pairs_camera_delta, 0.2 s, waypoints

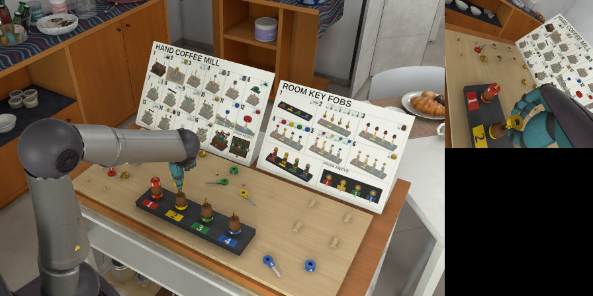R -121 91 1224, 2 79 61, -18 -60 78, 19, tips 16 28 124, 24 62 126, 6 63 126, -10 43 56, -22 42 51. Base. Camera 1783, -1 -79 -61

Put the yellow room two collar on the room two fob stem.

position x=+0 y=-1 z=+0 rotation rx=-0.2 ry=+0.1 rz=+0.6 grip=-15 thumb thumb_x=+2 thumb_y=+15 thumb_z=-4 index index_x=-2 index_y=-9 index_z=-2 middle middle_x=+0 middle_y=-7 middle_z=-3 ring ring_x=+0 ring_y=-1 ring_z=+0 little little_x=+1 little_y=-1 little_z=+1 | base forward=+0 left=+0 turn_left=+0.0
